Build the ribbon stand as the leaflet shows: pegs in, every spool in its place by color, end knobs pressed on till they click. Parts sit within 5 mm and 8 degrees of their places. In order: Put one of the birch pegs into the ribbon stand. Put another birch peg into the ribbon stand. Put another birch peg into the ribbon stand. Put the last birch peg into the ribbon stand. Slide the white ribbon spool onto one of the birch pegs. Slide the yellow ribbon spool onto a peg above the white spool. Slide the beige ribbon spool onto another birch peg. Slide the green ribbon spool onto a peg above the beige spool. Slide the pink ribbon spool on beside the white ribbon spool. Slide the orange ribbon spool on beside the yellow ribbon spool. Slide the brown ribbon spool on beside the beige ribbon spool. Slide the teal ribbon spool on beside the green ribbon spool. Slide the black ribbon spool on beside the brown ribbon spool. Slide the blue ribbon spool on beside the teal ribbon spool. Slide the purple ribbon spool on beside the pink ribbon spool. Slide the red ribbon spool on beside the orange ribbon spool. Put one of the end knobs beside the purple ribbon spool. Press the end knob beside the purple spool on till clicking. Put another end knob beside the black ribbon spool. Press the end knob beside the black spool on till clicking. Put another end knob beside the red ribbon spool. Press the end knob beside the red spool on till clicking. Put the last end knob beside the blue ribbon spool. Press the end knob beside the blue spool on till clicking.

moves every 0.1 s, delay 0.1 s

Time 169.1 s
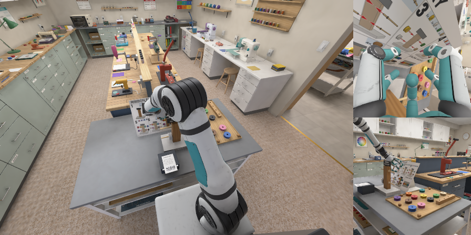C545 R483657426532569565595482473061t500447647i550483647m523533647r512483594l461487647e506549319

R552493516506511513500
R553495515506511513500
R553499514506511513500
R552501514506511513500
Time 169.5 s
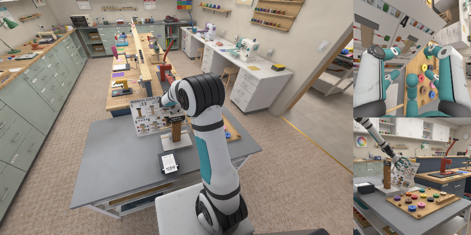C545 R505654434529569566590503457061t500447647i550483647m523533647r513483594l461487647e517546320

R552505512506511513500
R551509512506511513500
R548514511505512513500
R546519510505512513500
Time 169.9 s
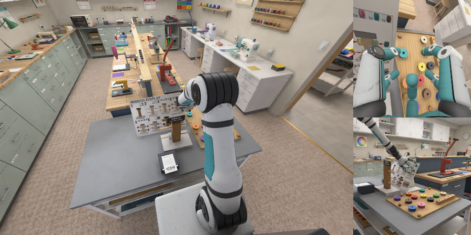C545 R528657440526569567579525444061t500447647i550483647m523533647r513483594l461487647e526546323

R543525509505513512500
R539529507504513512500
R534534505504513512500
R531538503504514512500
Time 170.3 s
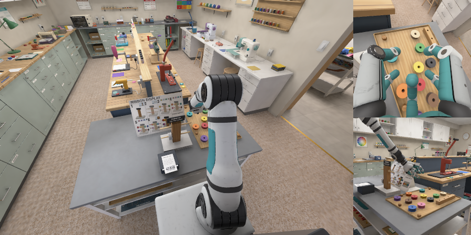C545 R546668444526570567560542432061t500447647i550483647m523533647r512483594l461487647e533552330

R527539502504514511500
R524536500504512509500
R518526499503509507500
R511516499502506505500
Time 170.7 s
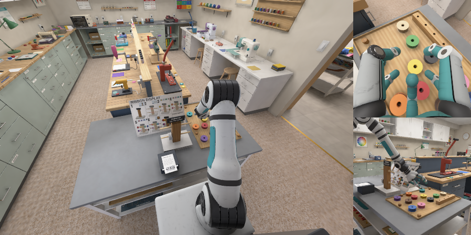C545 R558685445528571565538554425061t500447647i550483647m523533647r513483594l461487647e538561340

R506508499
R503503499501501501500
R501501499
R501500499500501500500
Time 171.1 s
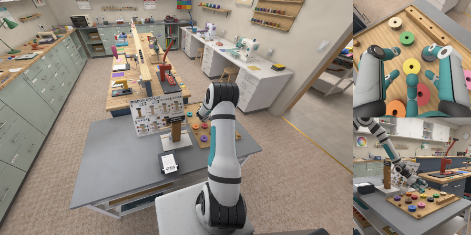C545 R562690445528571565531558424061t500447647i550483647m523533647r513483594l461487647e540565342

hold
hold
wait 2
R500499499
R499499499
